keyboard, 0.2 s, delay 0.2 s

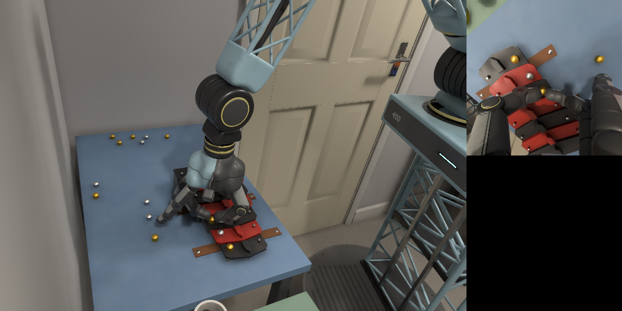R 11 517 545, 0 100 0, -98 0 18, 5, tips 0 -17 159, 30 103 174, 0 11 161, -30 94 177. Camera 555, 6 54 84, 99 -11 0

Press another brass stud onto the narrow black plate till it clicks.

> f1 x1 thumb 0 -11 7 index 0 -2 1 middle 0 16 11 ring 0 1 0
